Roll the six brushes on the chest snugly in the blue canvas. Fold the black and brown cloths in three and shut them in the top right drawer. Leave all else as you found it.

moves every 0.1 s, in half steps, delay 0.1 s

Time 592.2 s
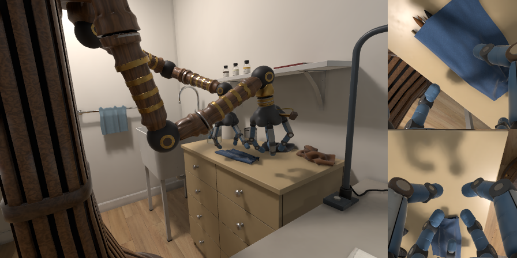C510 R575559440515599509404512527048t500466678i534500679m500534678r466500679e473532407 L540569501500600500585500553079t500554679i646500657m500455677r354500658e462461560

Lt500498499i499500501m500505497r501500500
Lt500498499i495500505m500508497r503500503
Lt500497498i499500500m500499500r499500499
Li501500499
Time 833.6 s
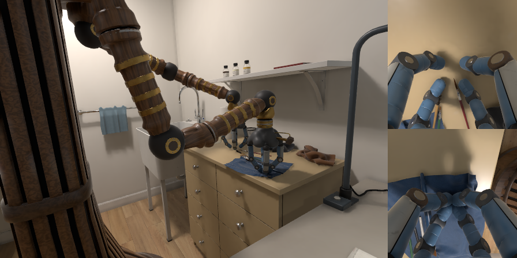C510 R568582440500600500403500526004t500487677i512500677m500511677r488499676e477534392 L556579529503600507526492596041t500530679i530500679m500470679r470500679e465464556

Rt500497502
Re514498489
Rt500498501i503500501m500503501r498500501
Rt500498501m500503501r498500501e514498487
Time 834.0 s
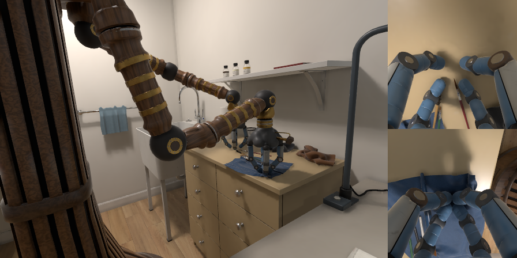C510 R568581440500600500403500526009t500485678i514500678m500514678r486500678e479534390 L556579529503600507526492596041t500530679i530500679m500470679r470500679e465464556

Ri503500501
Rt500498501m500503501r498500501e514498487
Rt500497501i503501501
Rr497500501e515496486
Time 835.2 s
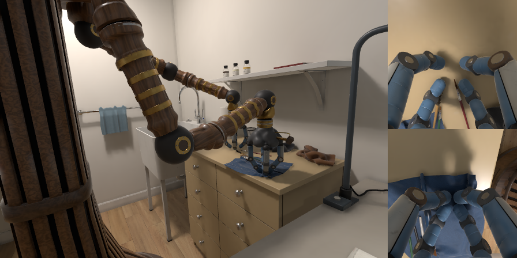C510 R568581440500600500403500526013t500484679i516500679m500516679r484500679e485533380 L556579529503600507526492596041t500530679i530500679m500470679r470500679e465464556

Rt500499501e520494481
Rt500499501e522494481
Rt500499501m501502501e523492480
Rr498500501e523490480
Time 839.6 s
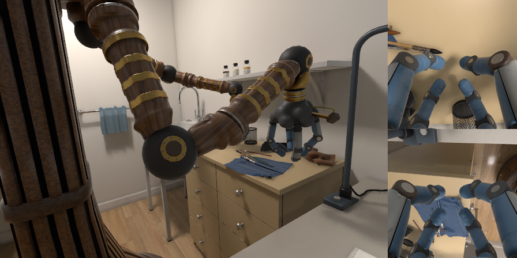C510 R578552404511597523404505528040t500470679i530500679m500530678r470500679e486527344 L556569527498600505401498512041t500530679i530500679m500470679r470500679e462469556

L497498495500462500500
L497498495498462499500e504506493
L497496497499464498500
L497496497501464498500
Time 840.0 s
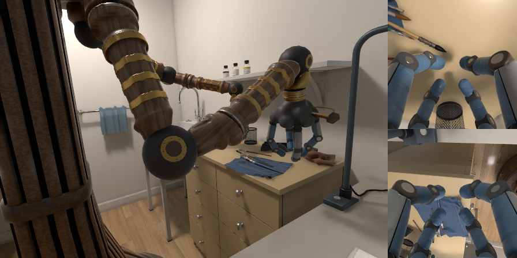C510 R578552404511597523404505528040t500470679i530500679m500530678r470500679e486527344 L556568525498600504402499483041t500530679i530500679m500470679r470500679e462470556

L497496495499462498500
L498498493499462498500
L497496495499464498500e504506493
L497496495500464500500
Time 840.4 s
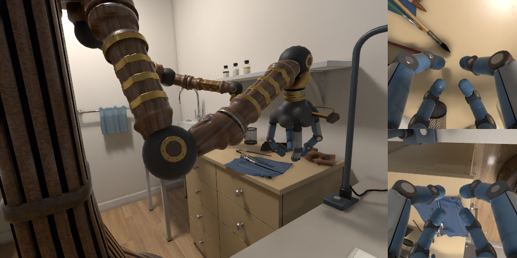C510 R578552404511597523404505528040t500470679i530500679m500530678r470500679e486527344 L556568524498600502410500455041t500530679i530500679m500470679r470500679e461473555

L497496495501462498500
L498496493499462498500
L498494493499464498500
L498496493499464498500e504506495
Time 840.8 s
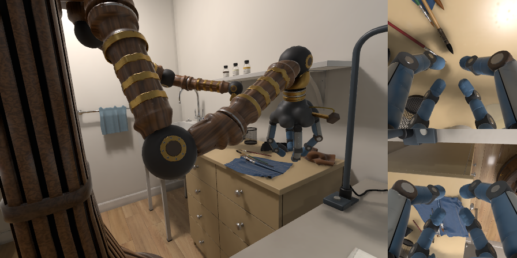C510 R578552404511597523404505528040t500470679i530500679m500530678r470500679e486527344 L556567523499600502425500434041t500530679i530500679m500470679r470500679e460475554

L498494493499464498500
L498492493499464498500
L498494493498464499500
L498494493500466500500
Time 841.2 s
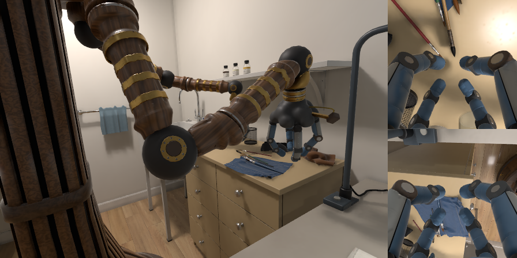C510 R578552404511597523404505528040t500470679i530500679m500530678r470500679e486527344 L557566521500600500446500416041t500530679i530500679m500470679r470500679e459477554

L496494491501480498500
L498492487501502498500
L500492485500518500500e514488496
L502490480500524500500e519486493
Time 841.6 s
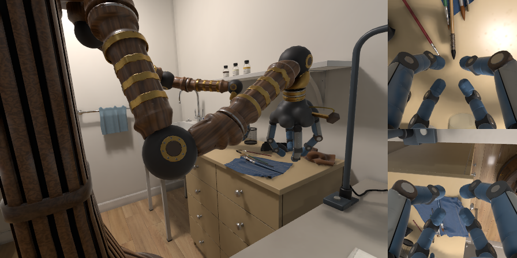C510 R578552404511597523404505528040t500470679i530500679m500530678r470500679e486527344 L557565518500600501448501414041t500530679i530500679m500470679r470500679e460476553

L503490476500524500500e518490489
L503492474500524500500e516492488
L503492476500522500500
L502492478498520499500
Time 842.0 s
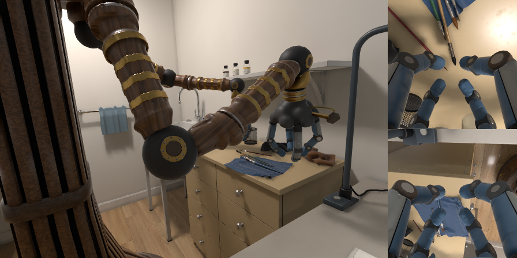C510 R578552404511597523404505528040t500470679i530500679m500530678r470500679e486527344 L558563512500600501432501426041t500530679i530500679m500470679r470500679e463474552

L502492480498516499500
L501492482500514500500
L501494484500514500500
L501496488500512500500
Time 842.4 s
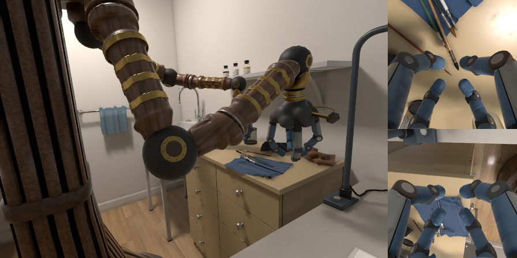C510 R578552404511597523404505528040t500470679i530500679m500530678r470500679e486527344 L559562508500600500425500434041t500530679i530500679m500470679r470500679e465474550

L500496492
L497496497500502500500
L496498499
hold
hold
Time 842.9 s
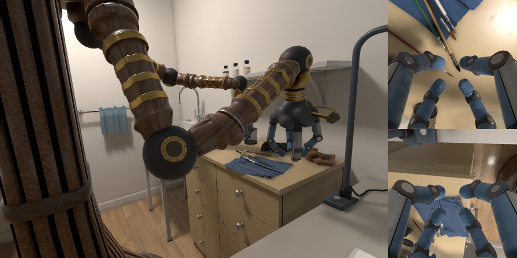C510 R578552404511597523404505528040t500470679i530500679m500530678r470500679e486527344 L560562507500600501423500436041t500530679i530500679m500470679r470500679e466473550

L498498501
hold
L497498503
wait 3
Lt500504502i506500502m500497502r494500502
Lt500523506i529500508m500478506r475500507
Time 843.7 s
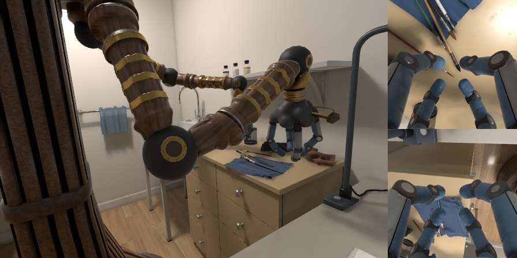C510 R578552404511597523404505528040t500470679i530500679m500530678r470500679e486527344 L560562508500600501423500436045t500532680i533500680m500468680r467500680e466473550

Lt500547507i573500503m500449507r427500503
Lt500562501i596500485m500432499r404500486
Lt500556494i585500471m500442494r413500472
Lt500531493
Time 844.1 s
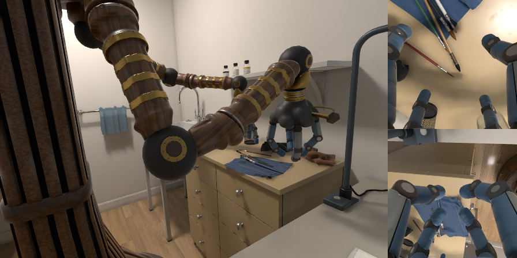C510 R578552404511597523404505528040t500470679i530500679m500530678r470500679e486527344 L560562508500600501423500436184t500602682i633500668m500398682r367500668e466473550

Lt500515495r479500485
Li507500494r492500493
hold
hold
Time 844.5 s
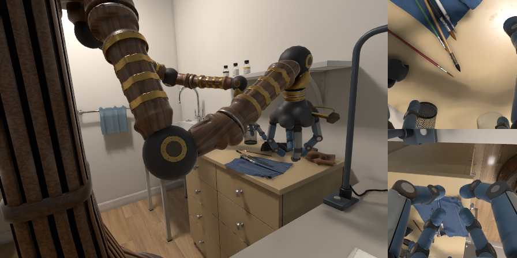C510 R578552404511597523404505528040t500470679i530500679m500530678r470500679e486527344 L560562508500600501423500436195t500610679i645500658m500391679r354500657e466473550

L499500502t500489500m500505499
L504500501t500486500m500511499
L506498500t500488500m500511499
L508498500500498500500t500493500m500511500
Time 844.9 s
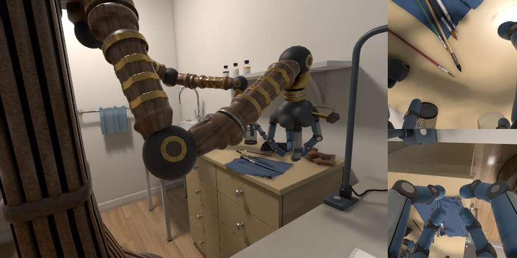C510 R578552404511597523404505528040t500470679i530500679m500530678r470500679e486527344 L561562508500600501423500436176t500597679i645500658m500401679r354500657e467473549

L508500502t500495500m500512500
L506500502t500496500m500512500
L504500499501498498500t500495500m500512500
L506500500t500493500m500512500
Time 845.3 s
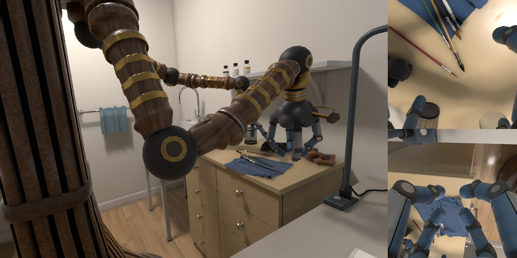C510 R578552404511597523404505528040t500470679i530500679m500530678r470500679e486527344 L563563508500600501425500434153t500590679i645500658m500417679r354500657e468473548

L506500502500498500500t500492500m500512500
L506500502t500492500m500512500
L504500501t500492500m500512500
L504500501501498498500t500492500m500512500
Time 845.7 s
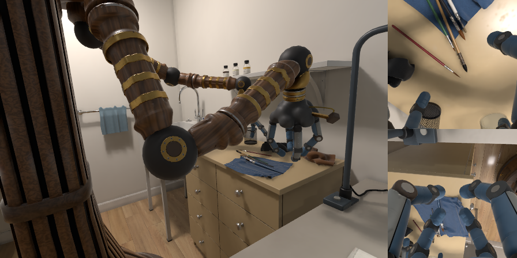C510 R578552404511597523404505528040t500470679i530500679m500530678r470500679e486527344 L565563508500600501425500434132t500581679i645500658m500429679r354500657e469473546

L504502499t500492500m500512500e511494491
L504502499t500492500m500512500
L506500502500498500500t500491500m500512500
L506500502t500489500m500512500
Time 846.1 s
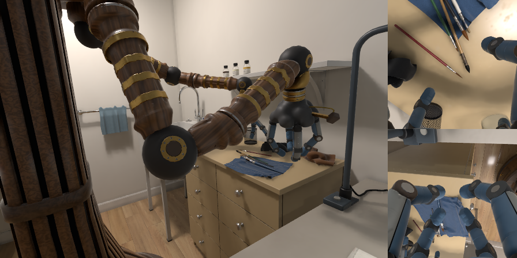C510 R578552404511597523404505528040t500470679i530500679m500530678r470500679e486527344 L566564508500600501426501433107t500570679i645500658m500444679r354500657e471472545

L506502502t500488500m500512498
L504502501t500488500m500512493
L504502501498498499500t500488500m500511490
L504500499t500488500m500511487
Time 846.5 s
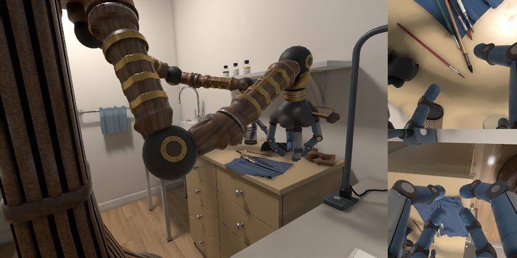C510 R578552404511597523404505528040t500470679i530500679m500530678r470500679e486527344 L568565508500600500427500432076t500555679i645500658m500459672r354500657e472472543

L502502499t500488495m500512490
L504502501501498498500t500487490m500511494
L503502503t500489488m500511498
L504502501t500488489m500511500
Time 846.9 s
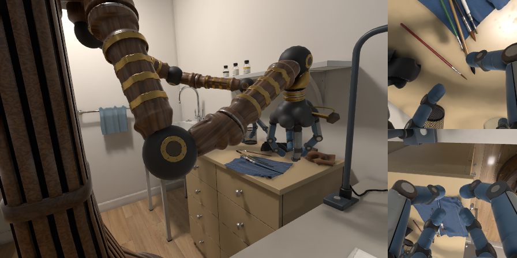C510 R578552404511597523404505528040t500470679i530500679m500530678r470500679e486527344 L570566508500600500427500431043t500537668i645500658m500474663r354500657e473473542

L502502501t500489493m500505500
L502502501m500505500
L504504501t500495499m500504500
L504504499t500496500
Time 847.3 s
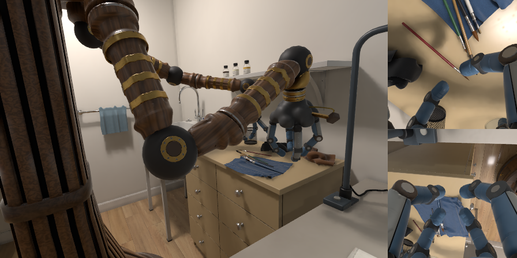C510 R578552404511597523404505528040t500470679i530500679m500530678r470500679e486527344 L571567508500600500427500431027t500527663i645500658m500481663r354500657e474473540

L504504499t500496500
L504504501t500494500
L504504501t500495500
L502504501t500498500
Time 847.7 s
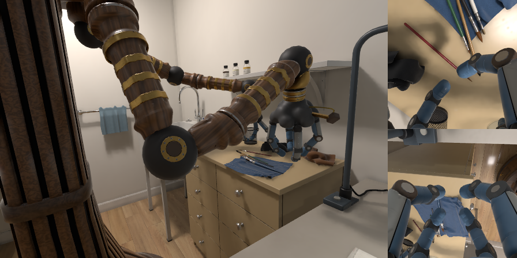C510 R578552404511597523404505528040t500470679i530500679m500530678r470500679e486527344 L573568508500600500427500431019t500520663i645500658m500482663r354500657e475473539

L502504501t500499499i499500501m500503498r502500502
L504504501t500498500i501500500m500500499r500500501
L502504501m500499500
L502506501
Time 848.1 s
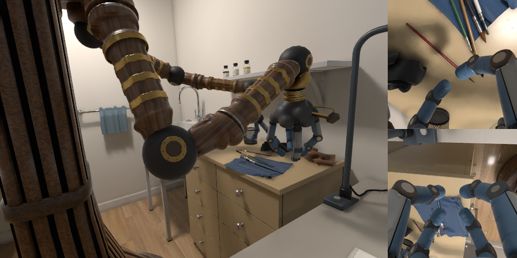C510 R578552404511597523404505528040t500470679i530500679m500530678r470500679e486527344 L574570508500600500427500431017t500519663i646500658m500482662r354500658e476473537

L501506502
L501506502
L502506501
L500506500
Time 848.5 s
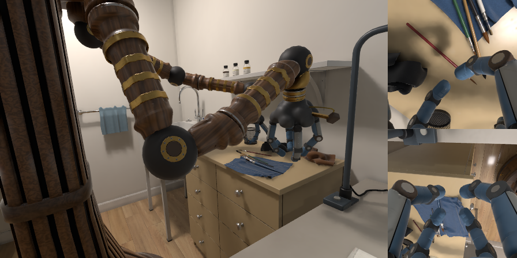C510 R578552404511597523404505528040t500470679i530500679m500530678r470500679e486527344 L575571509500600500427500431017t500518663i645500658m500482663r355500659e477474535

L500504500
L500504500
L499504502
L498506501
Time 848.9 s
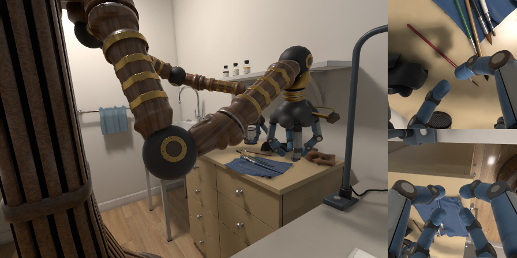C510 R578552404511597523404505528040t500470679i530500679m500530678r470500679e486527344 L575573509500600500427500431017t500518663i645500659m500482663r355500659e477474534

L498506501
L498506501
L499504502
L498504499
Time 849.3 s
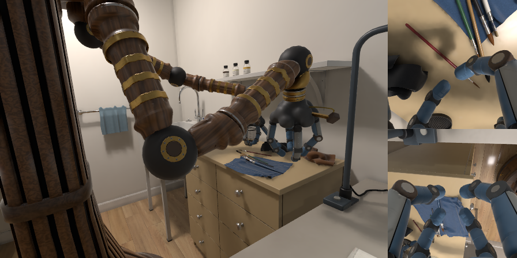C510 R578552404511597523404505528040t500470679i530500679m500530678r470500679e486527344 L576575509500600500427500431017t500518663i645500659m500482663r355500659e477475533

L498506499
L498506501
L498506501
L498506499
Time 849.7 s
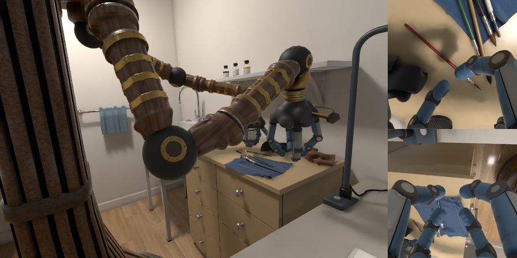C510 R578552404511597523404505528040t500470679i530500679m500530678r470500679e486527344 L576576509500600500427500431017t500518663i645500659m500482663r355500659e478476532

L498506499
L498506501
L498506501
L498506501
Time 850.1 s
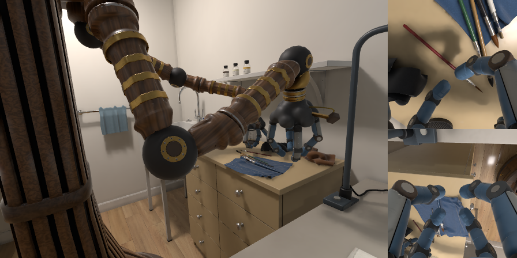C510 R578552404511597523404505528040t500470679i530500679m500530678r470500679e486527344 L576578509500600500427500431017t500518663i645500659m500482663r355500659e478476530

L498506501
L496508501
L496508499
L498506499
